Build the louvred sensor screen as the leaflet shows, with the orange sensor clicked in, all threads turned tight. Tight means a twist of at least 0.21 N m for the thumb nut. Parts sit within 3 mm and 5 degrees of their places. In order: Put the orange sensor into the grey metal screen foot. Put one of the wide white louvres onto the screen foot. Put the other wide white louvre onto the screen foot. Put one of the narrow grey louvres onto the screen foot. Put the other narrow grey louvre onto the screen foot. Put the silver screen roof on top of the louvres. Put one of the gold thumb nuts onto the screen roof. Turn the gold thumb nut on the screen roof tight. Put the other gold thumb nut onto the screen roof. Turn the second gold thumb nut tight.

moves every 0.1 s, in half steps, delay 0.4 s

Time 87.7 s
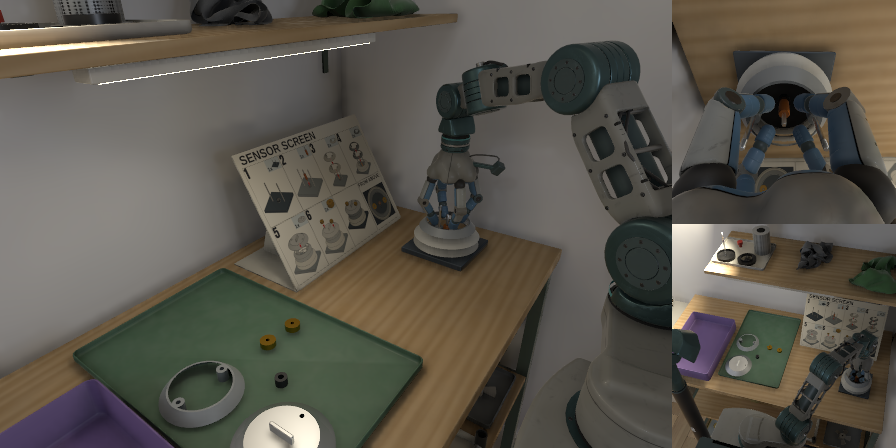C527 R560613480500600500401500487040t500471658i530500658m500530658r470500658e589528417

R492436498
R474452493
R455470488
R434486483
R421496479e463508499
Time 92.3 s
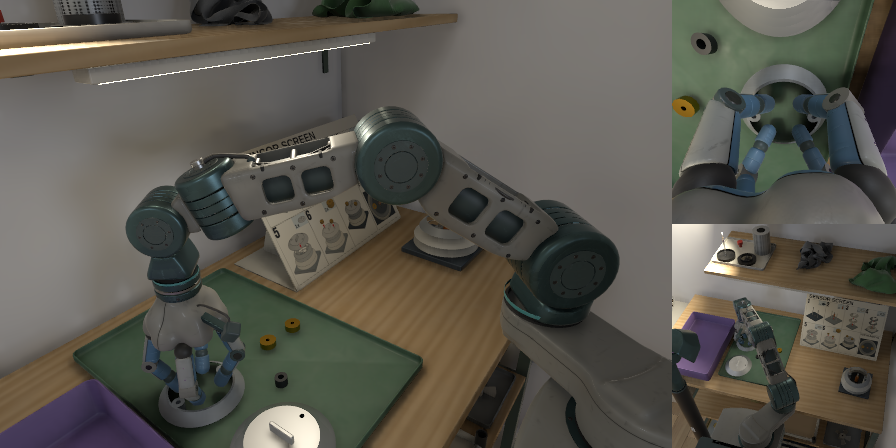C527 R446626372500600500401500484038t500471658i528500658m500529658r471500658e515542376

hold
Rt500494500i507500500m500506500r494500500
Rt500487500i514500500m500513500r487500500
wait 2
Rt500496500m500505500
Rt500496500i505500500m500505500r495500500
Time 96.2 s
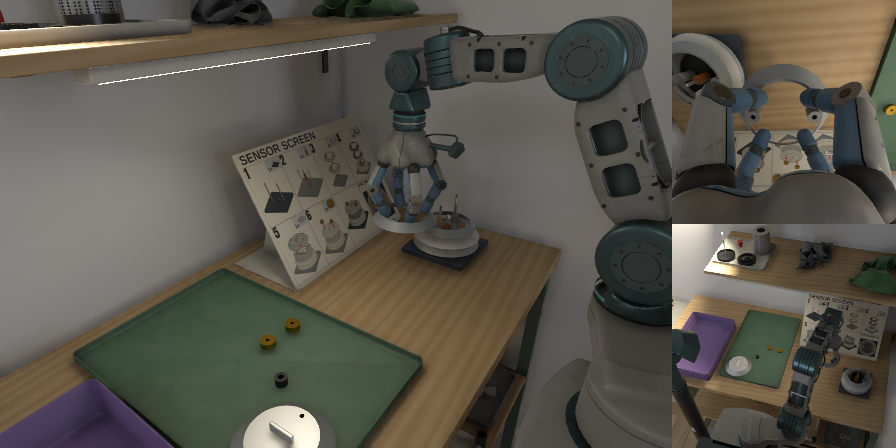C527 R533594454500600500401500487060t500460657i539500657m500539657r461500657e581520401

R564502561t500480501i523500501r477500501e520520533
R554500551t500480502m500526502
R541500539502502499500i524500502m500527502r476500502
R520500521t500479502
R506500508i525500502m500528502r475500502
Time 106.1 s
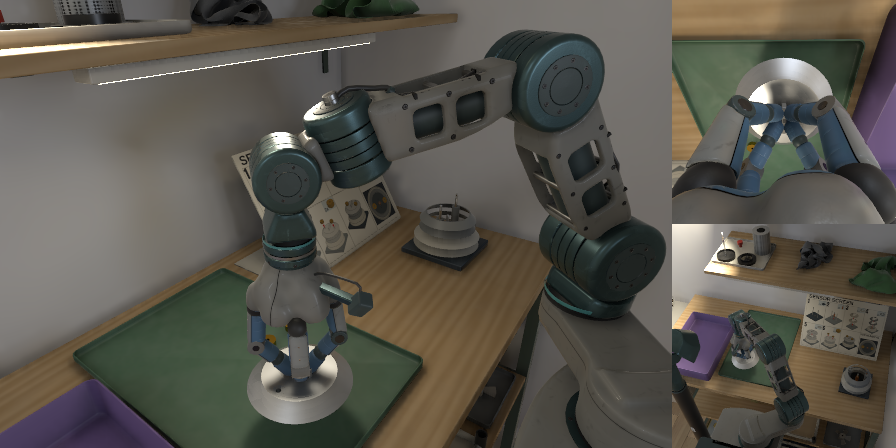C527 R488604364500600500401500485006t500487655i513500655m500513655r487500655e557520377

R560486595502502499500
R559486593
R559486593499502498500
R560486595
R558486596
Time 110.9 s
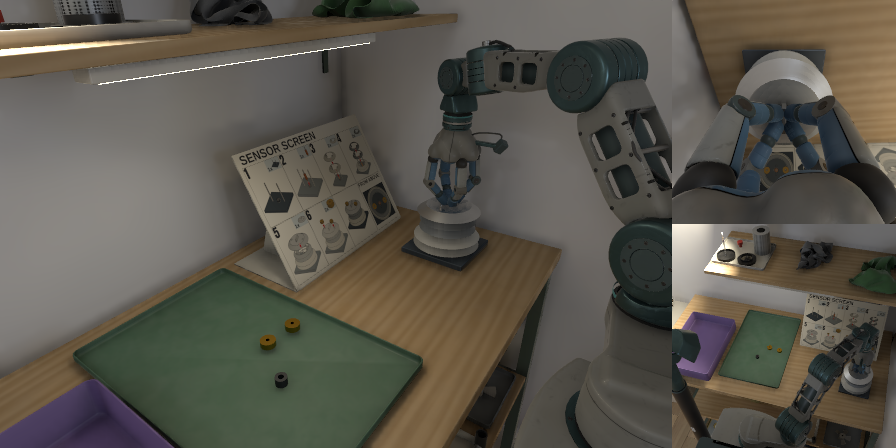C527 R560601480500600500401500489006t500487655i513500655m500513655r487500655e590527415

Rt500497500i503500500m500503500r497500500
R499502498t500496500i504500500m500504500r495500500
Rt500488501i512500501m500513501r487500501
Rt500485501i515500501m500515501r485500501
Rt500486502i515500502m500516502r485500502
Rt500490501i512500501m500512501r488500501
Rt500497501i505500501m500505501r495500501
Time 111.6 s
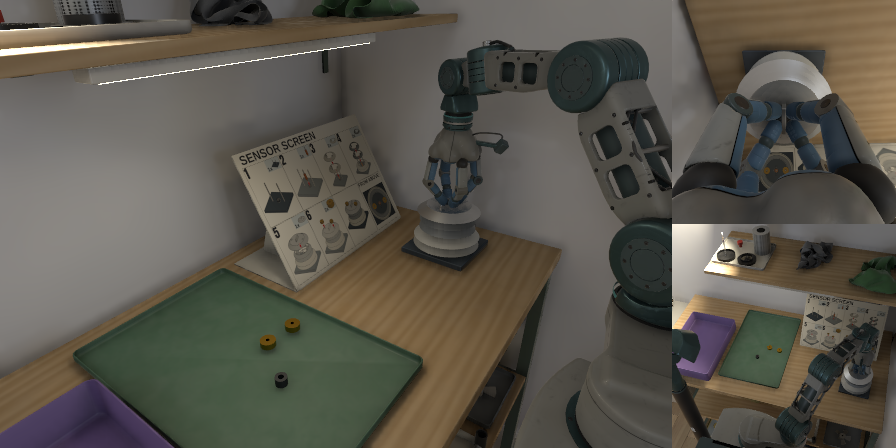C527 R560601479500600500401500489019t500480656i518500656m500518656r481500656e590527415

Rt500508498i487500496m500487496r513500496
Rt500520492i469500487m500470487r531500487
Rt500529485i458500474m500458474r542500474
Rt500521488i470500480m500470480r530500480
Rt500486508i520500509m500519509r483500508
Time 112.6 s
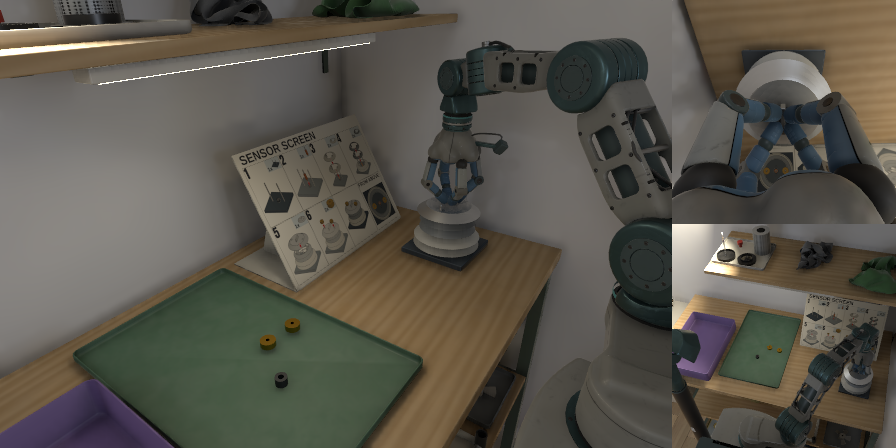C527 R560602479500600500401500489019t500479654i517500653m500517653r481500654e590527415

R492488498t500501500i499500500m500500501r498500500
R479470495i498500500m500499500r499500500
R463468490t500503499i496500499m500497499r503500499
R448480487t500503499m500496499r505500499
R430492483m500497499r504500499
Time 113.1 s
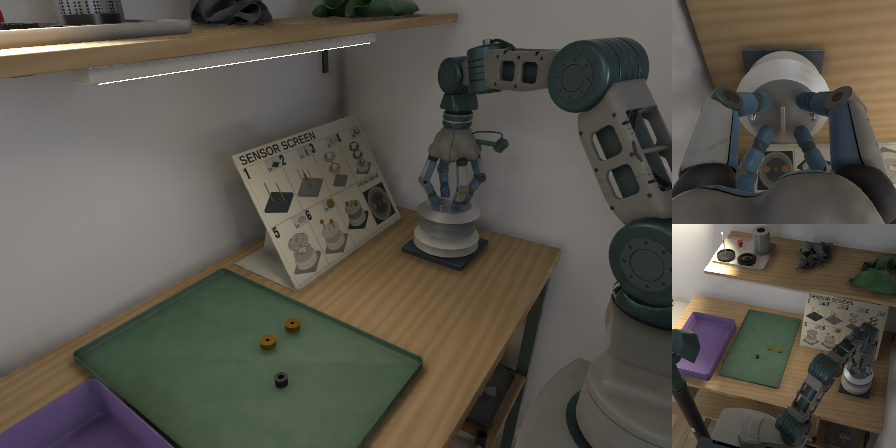C527 R560600479500600500401500489046t500467659i533500659m500533659r467500659e590527415

R414498478505500502500m500498499
R405502471515500508500
R407504466524502512500
R420510461531502515500e503482442
R432516457532500517500e515484440
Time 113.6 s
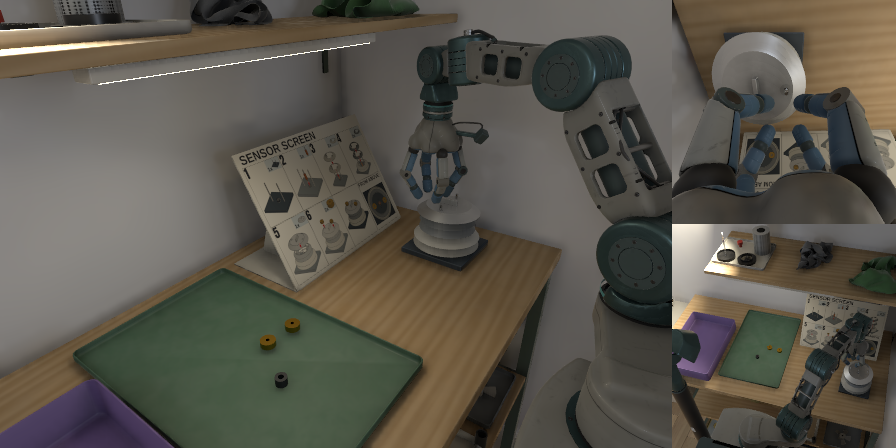C527 R546595476500600500401500489040t500471658i529500658m500529658r470500658e584526414

R446522449531500520500
R453528446530500523500
R455528440528500523500
R455524436525500525500
R448522428521498527500
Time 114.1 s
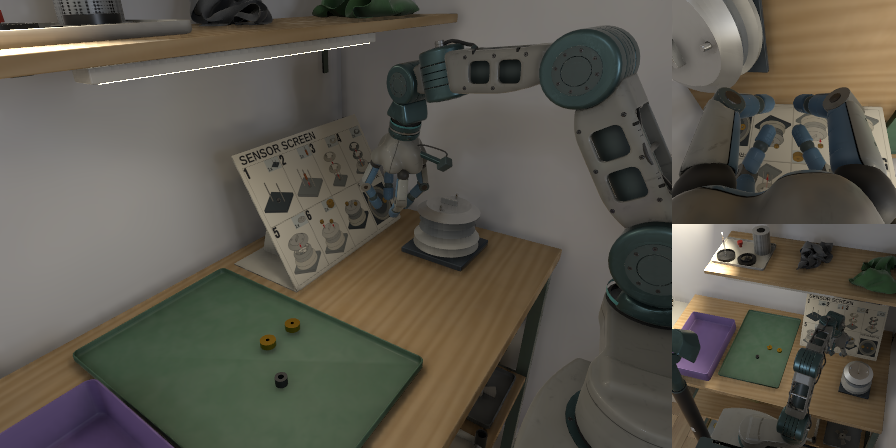C527 R524598467489596524401491489039t500471658i529500658m500529657r471500658e581523402

R444520424516498526500
R440518421498498513500
R438516422479498500500
R439516428471498488500
R443514435469498485500e442520515
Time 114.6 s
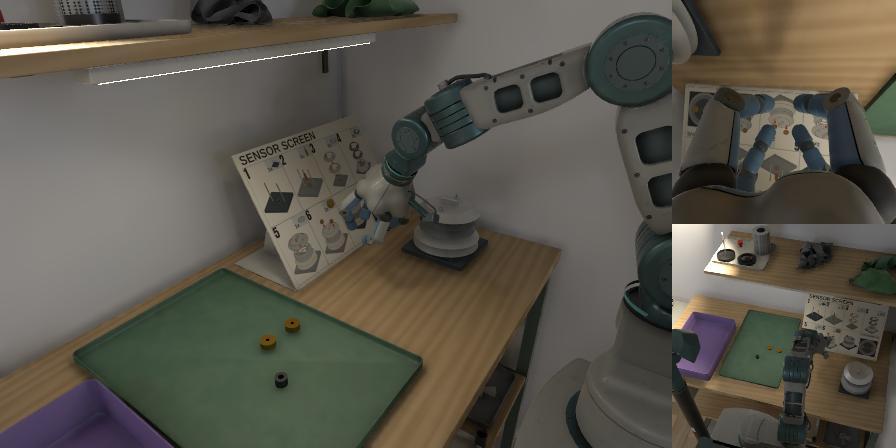C527 R510604450468583545405472484039t500471658i529500658m500529657r471500658e586519388

R445512439470500482500
R450512440471500479500
R446514441472500477500
R445518439473500476500
R446522436476500476500
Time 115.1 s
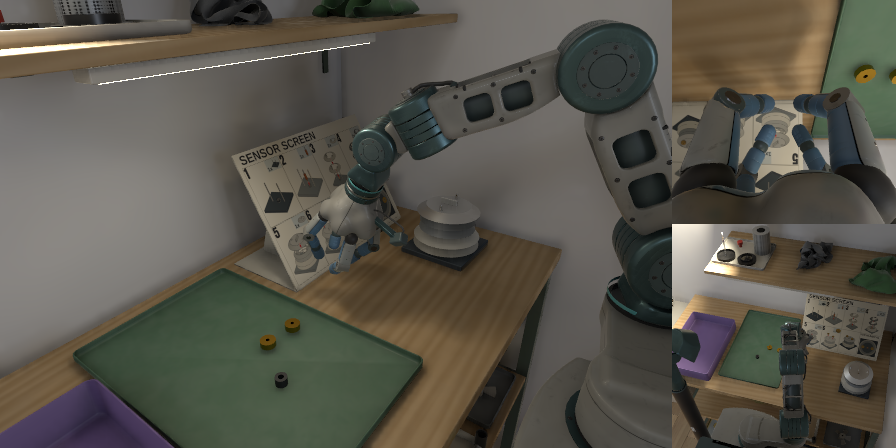C527 R495609431472592528404474489039t500471658i529500658m500529657r471500658e576520388

R447528440482500478500
R459538454486500482500
R472540469492500489500
R487526484495500496500
hold
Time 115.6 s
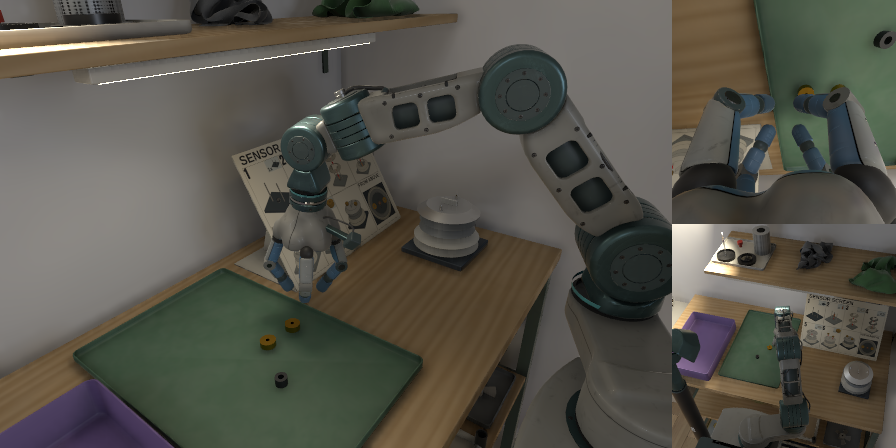C527 R480614412495600504400495494039t500471658i529500658m500529657r471500658e550529392

hold
hold
R501518502
R501538502
R502542504
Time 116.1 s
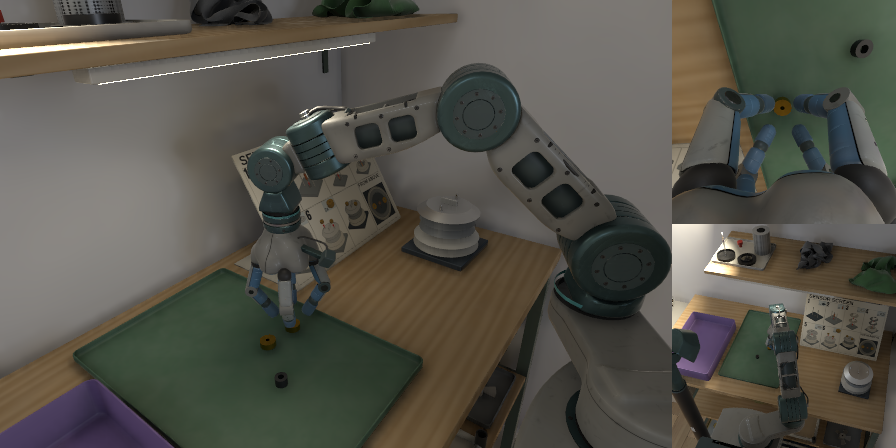C527 R476620408500600500400500494039t500471658i529500658m500529657r471500658e543532393

R504534503e499518503
R503518501
R502506499
hold
hold
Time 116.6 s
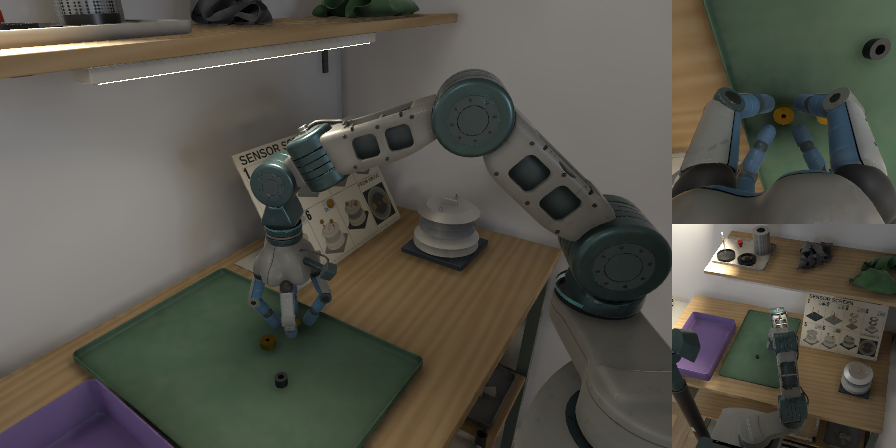C527 R476627408500600500400500494039t500471658i529500658m500529657r471500658e542534393

Rt500506500i494500500m500495500r506500500
hold
Rt500506500i494500500m500495500r506500500
Rt500505500i494500500m500495500r506500500
Rt500504499i495500498m500495499r506500498
Rt500509495i486500493m500486493r515500493
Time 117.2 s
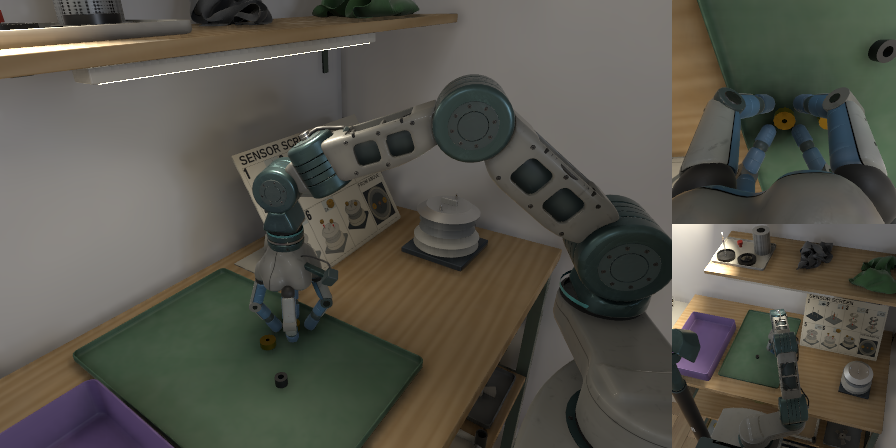C527 R477628408500600500400500494033t500474658i527500658m500526657r473500658e542536393

R500496500i488500494m500488494r513500494
R500474500
R502448504t500509496i485500493m500485493r516500492
R513432511500492500500i484500492m500484492r517500491
R527428524500484500500t500510495i483500491m500483491r518500490
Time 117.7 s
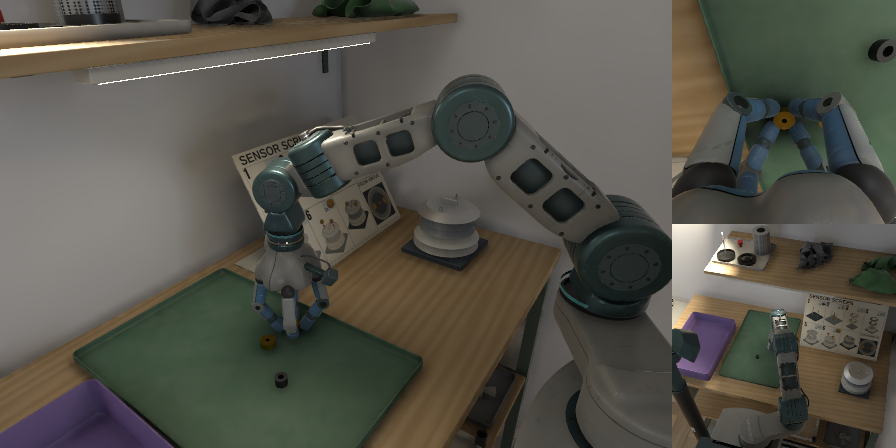C527 R477628408500600500400500494023t500480657i521500657m500522657r479500658e542536393

R548436543500474500500
R564448557499468498500t500512494i480500489m500480489r520500489
R573464565499464498500t500514493i477500487m500477487r524500487
R577474568500462500500t500516491i473500484m500473484r527500484
R580480569500460500500
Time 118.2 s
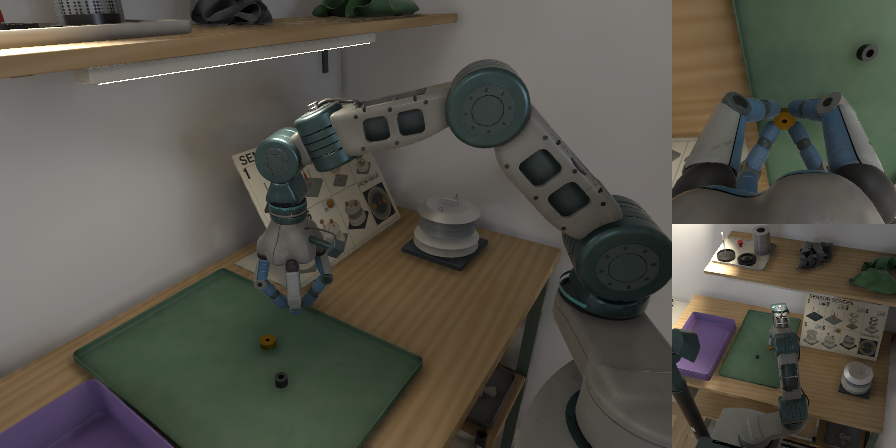C527 R479615411499600500401499488022t500481656i520500657m500521657r480500657e547530394

R578482570502456499500e555498514
R578484570501454497500t500517491i472500483m500472483r528500482e549502515
R578484570499454498500m500471482r529500482e545496517
R579484571500454500500i471500482
R579482571500452500500
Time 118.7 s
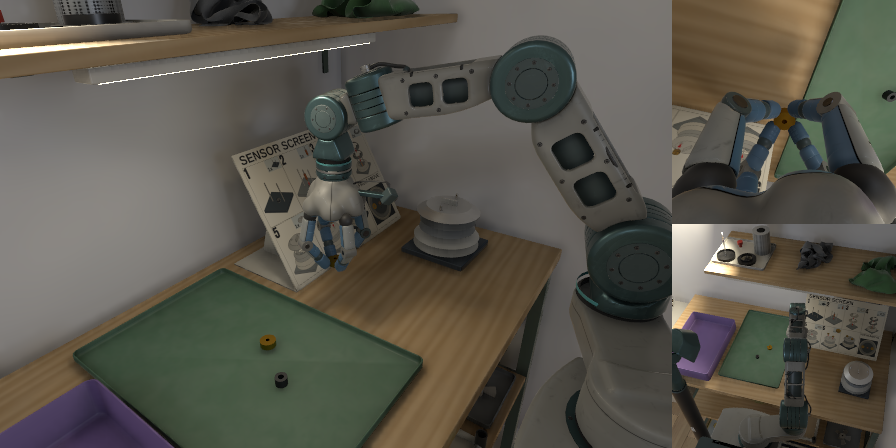C527 R501605429499600500412499452021t500481656i520500657m500521656r480500657e566525398

R580482569502452499500
R578482570502452499500
R577484568502454499500
R578484570500454500500
R578486570500456500500
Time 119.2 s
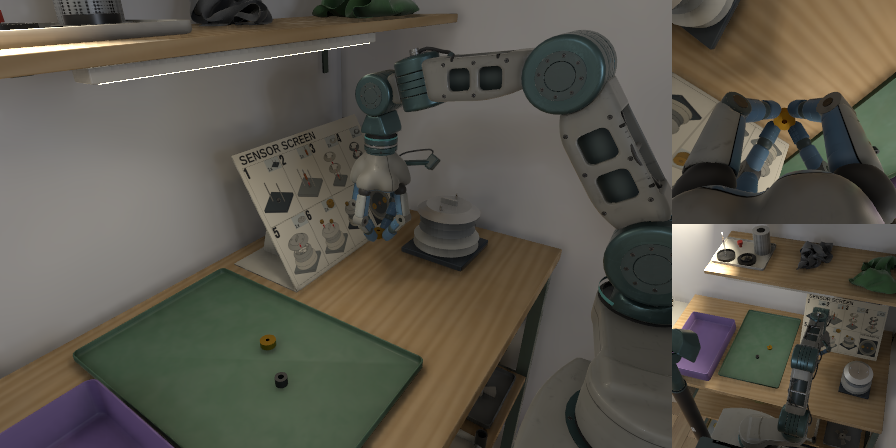C527 R520601446500600499437499422021t500481656i520500657m500521656r480500657e575524402

R579488571500458500500
R579494571502460499500e526520532
R578498570502464499500e524522533
R572502564502470499500e519522535
R565502558500474500500
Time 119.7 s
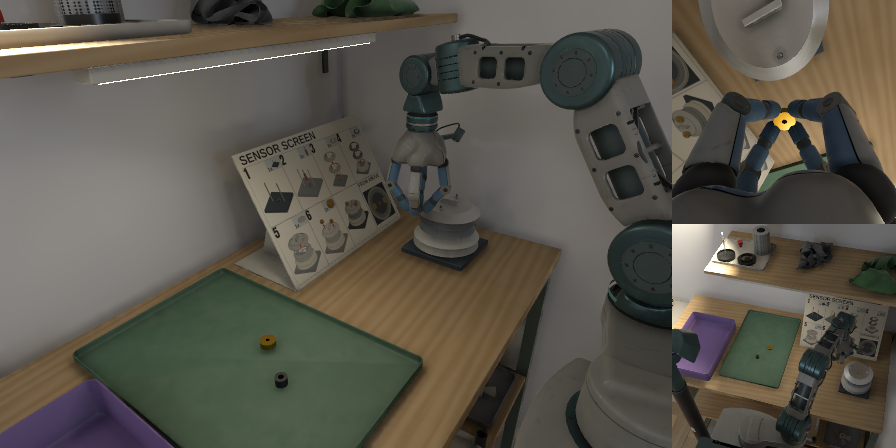C527 R541597465500600500475499403021t500481656i520500657m500521656r480500657e584524408

R555502548500482500500
R544500540502490499500
R523500522
hold
R500500500t500514493i474500485m500474485r526500485
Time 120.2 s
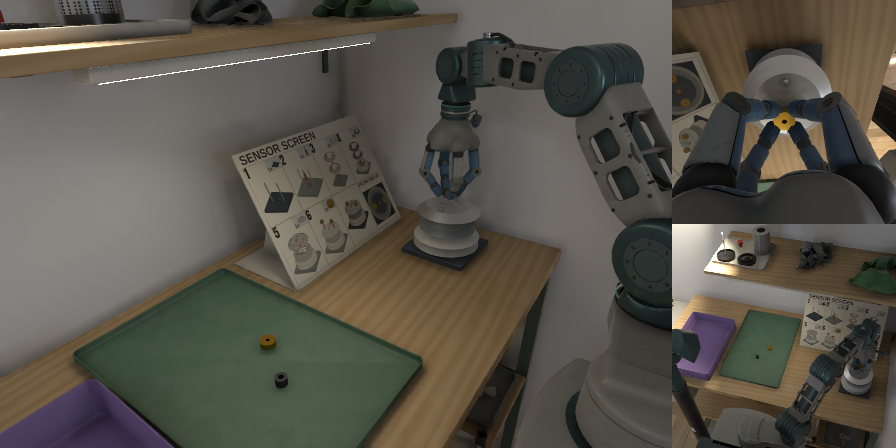C527 R562596484500600499508499400021t500481656i520500657m500521656r480500657e591530419

Rt500510496i480500489m500479489r520500489
hold
R497502499t500511495
R496506497m500480489
R497510499t500510495i481500490r519500490
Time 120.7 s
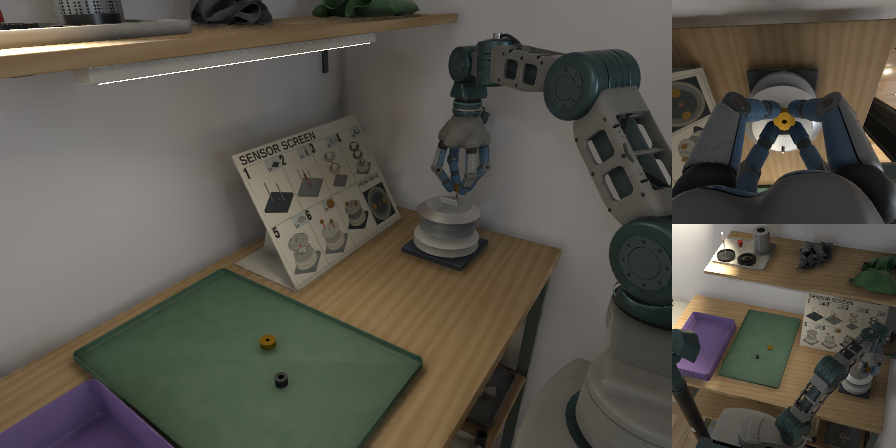C527 R567597488500600500511500401021t500481656i520500657m500521656r480500657e592532420

R500512500
R500512500m500481490
R499512498t500511495i480500489m500480489r520500489
R501508497t500513494i477500487m500477487r524500487
Rt500515492i474500484m500474484r526500484
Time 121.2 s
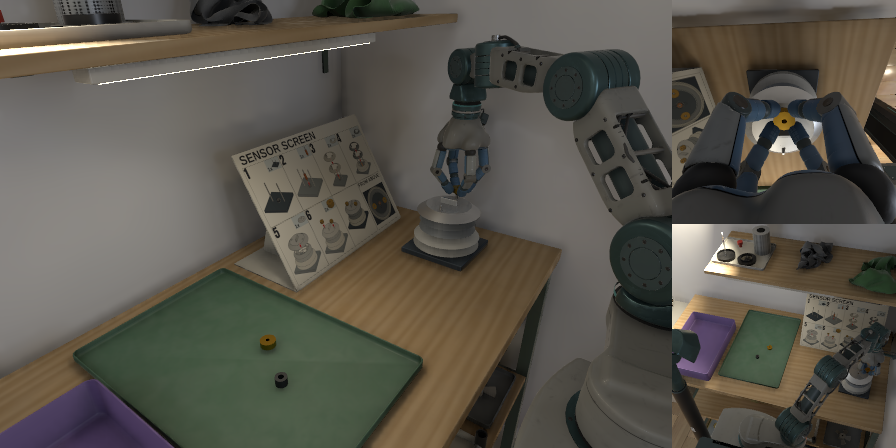C527 R566598488500600500510500401021t500481656i520500657m500521656r480500657e592532420

Rt500516492i473500484m500473484r528500484
hold
R501500497500504500500t500517491i472500483r528500483
R501500497500526500500
R501500497498556501500
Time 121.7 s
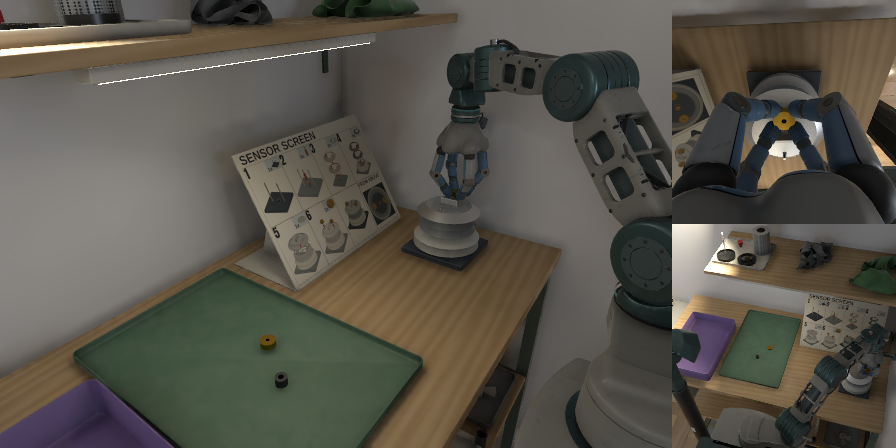C527 R566600488500600500510500401021t500480656i520500656m500520656r480500657e592532420

R501500497498586501500
R501500497500606500500
R502500499499616498500e496498500
R502500499499618498500
R502500499500618500500
R504500498500618500500
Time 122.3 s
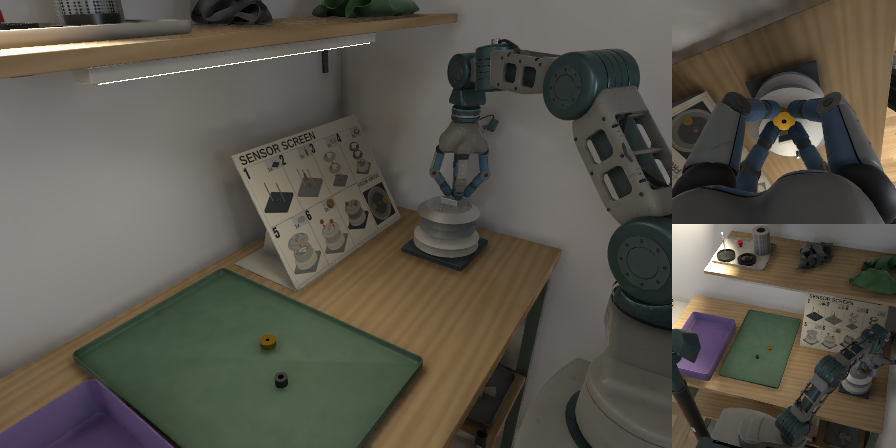C527 R566600488500600500474500404021t500481656i520500656m500520656r480500657e592531420

R504500498500618500500
R502500499500618500500e500498500
R504500498500616500500t500516492m500472483
R504500498500616500500
R504500498500618500500
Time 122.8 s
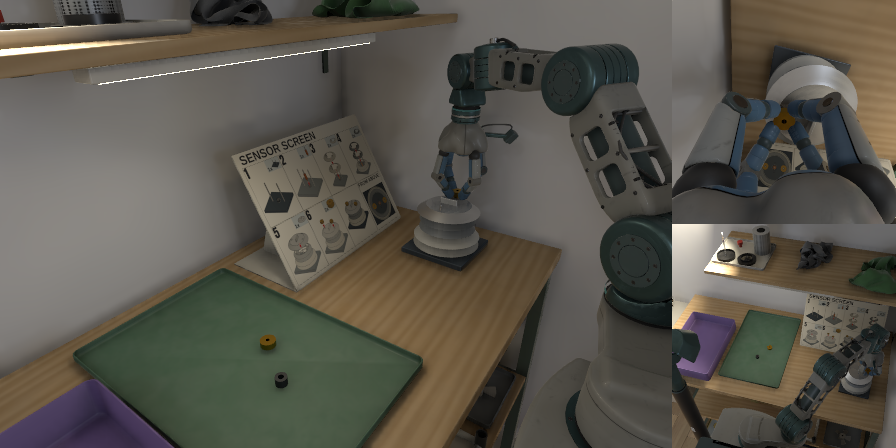C527 R566600488500600500401500488021t500481656i520500656m500521656r480500657e590529420

R504500498498618501500
R504500498498618501500
R504500498500616500500
R504500498500616500500e498496496
R505500497500618500500
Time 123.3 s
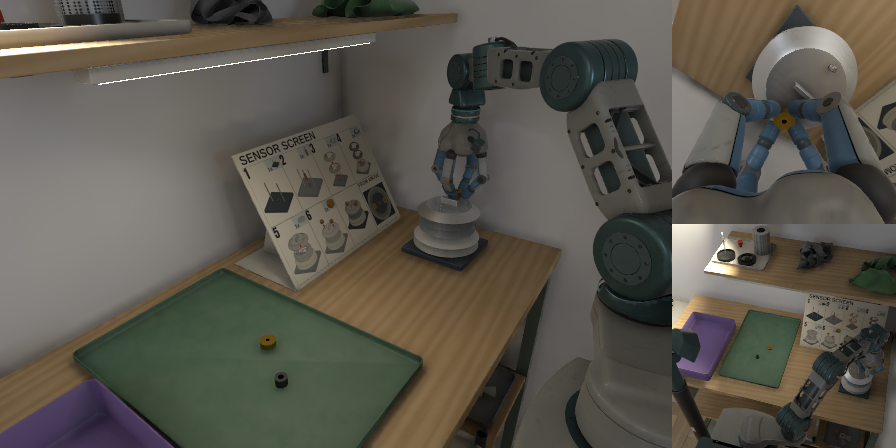C527 R566600488500600501442500582021t500481656i520500657m500521656r480500657e589527419

R505500497500618500500
R505500497500618500500
R505500497498618501500
R504500495498618501500e496496500
R503500496500618500500
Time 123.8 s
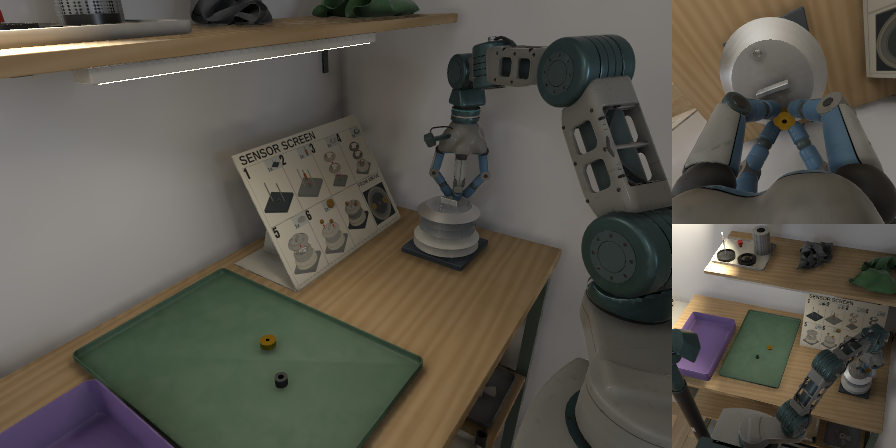C527 R566600488500600501544500590021t500481656i520500657m500521656r480500656e587526419

R503500496500616500500
R503500496499616498500
R503500496497618499500t500516492i473500483m500473484r527500484e494498501
R503500496500618500500
R503500496500610500500
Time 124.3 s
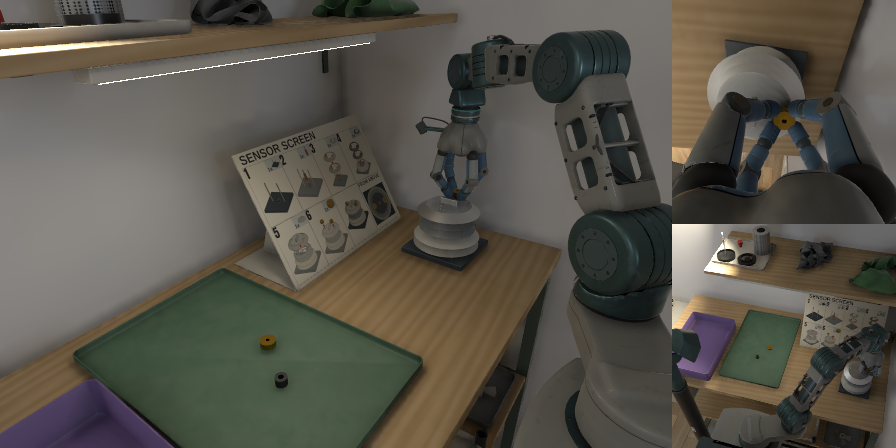C527 R566600488500600501600500503021t500481656i520500657m500520656r480500657e585524418

R502500495500570500500
R503500496
hold
hold
R503498496497494499500t500508496i486500493m500486493r514500493
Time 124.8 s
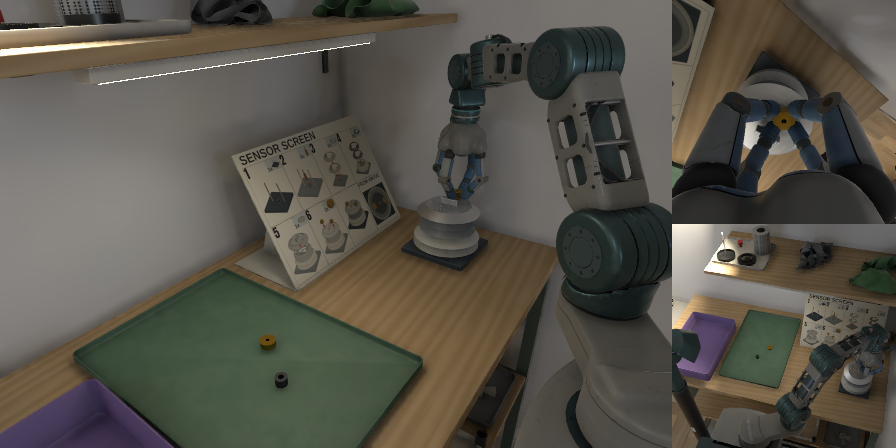C527 R566600488500600501561501421021t500480656i520500656m500520656r480500657e583523418

R503494496497484499500t500499500i499500500m500499500r499500500
R503492496500458500500t500498500i502500500m500502500r498500500
R503490496500430500500t500496500i504500500m500504500r496500500
R501490497500406500500t500495500i506500500m500506500r495500500
R500494500500392500500t500495500i506500500r495500500e514506501
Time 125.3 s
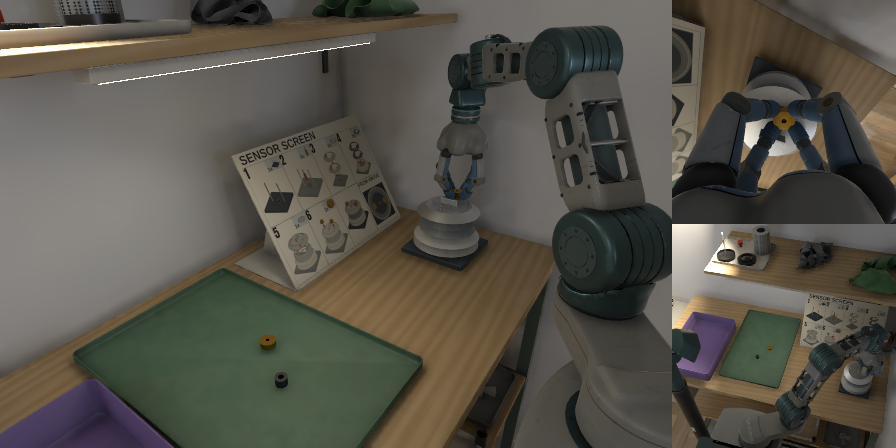C527 R566600488500600500554500416022t500480657i520500657m500521656r479500657e583524419

R500496500500386500500m500504501
R502500499500384500500
R498500501500384500500
R500500500500384500500
R500500500498384501500e514510504
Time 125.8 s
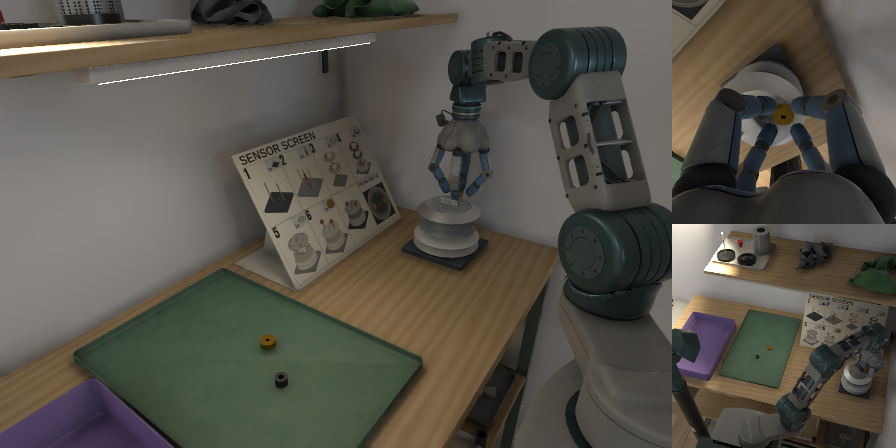C527 R566598488500600500597500476036t500472657i527500657m500527657r473500657e585524418

R500500500498386501500
R500500500500386500500
R500500500500386500500
R500500500500384500500
R500500500500384500500
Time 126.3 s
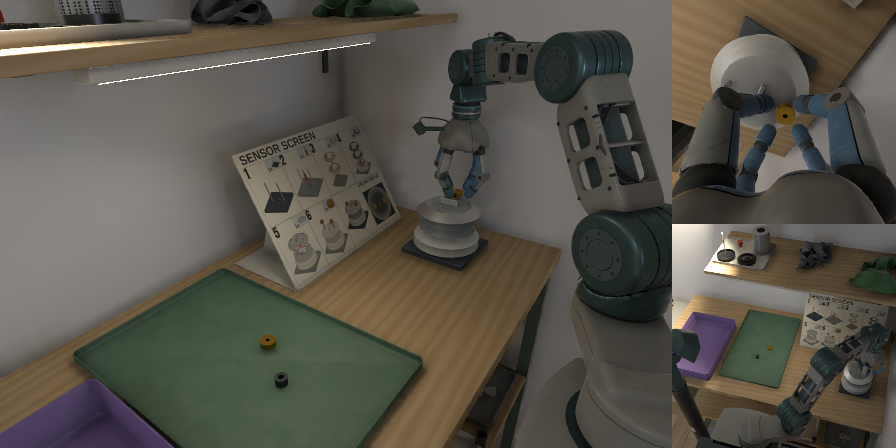C527 R566598487500600500575500566038t500471657i529500657m500528657r472500657e587525419

R500500500500386500500e510510502
R500500500500386500500
R502500499500386500500
R500500500500386500500
R497500499500384500500
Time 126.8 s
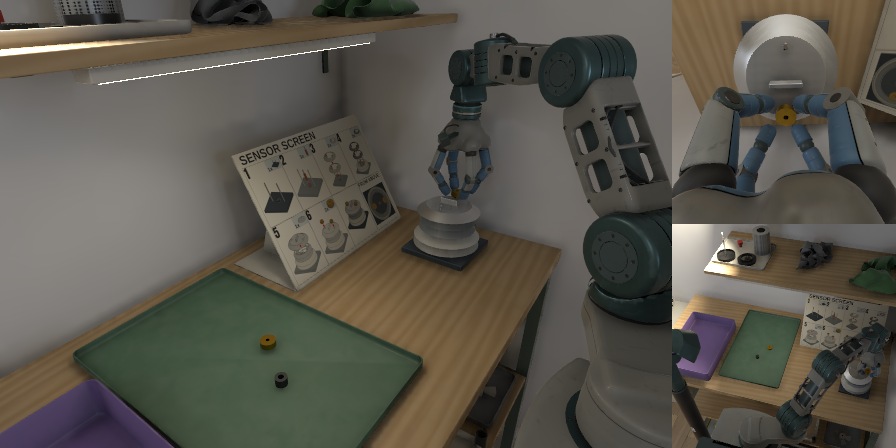C527 R566598488500600500479500598038t500471657i529500657m500528657r472500657e588527419

R500500500500384500500
R500500500500386500500e506512503
R500500500500386500500
R500500500500386500500
R500500500500384500500
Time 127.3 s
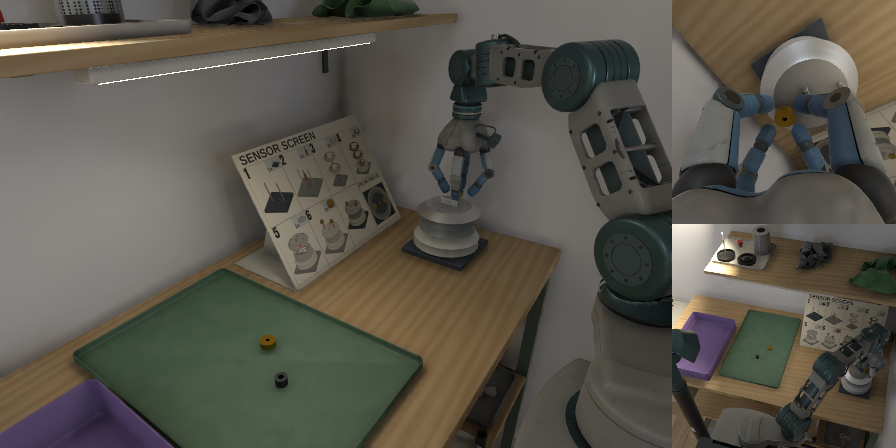C527 R566598488500600500404500530038t500471657i529500657m500528657r472500657e590528419

R500502500502384499500
R500504500502386499500
R499508498500386500500
R499510498500392500500e507512501
R500508500500432500500e505510502
